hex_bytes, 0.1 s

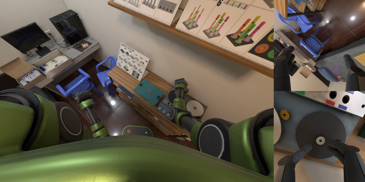R 453 912 399, 2 100 0, -96 2 29, 38, tips 0 -28 145, 12 27 146, -12 27 146. L -436 766 268, -35 82 45, -13 44 -89, 126, tips 0 75 145, 12 -74 147, -12 -74 147. Base. Camera 981, 0 90 44, 100 0 0

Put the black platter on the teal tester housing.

80A80A83E80180280EB13800800800800800800800800800800800800800800800000800800800800800800800800800800800800
